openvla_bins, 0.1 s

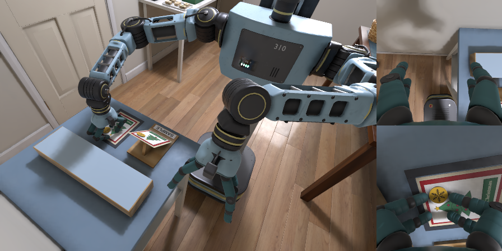R -307 34 750, -8 66 75, 62 -55 56, 31, tips 19 -24 109, 19 22 109, -19 21 109, -19 -20 108. L 30 149 412, -30 87 39, -87 -42 26, 112, tips 19 66 131, 19 -66 131, -19 -66 131, -19 67 131. Base. Camera 605, 9 -66 -75

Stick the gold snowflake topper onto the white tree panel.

128 127 127 128 128 128 63 128 128 128 128 128 128 128 128 128 128 128 128 128 128 128 128 128 128 255 128 128 128 128 128 128 128 128 128 128 128 128 128 128 128
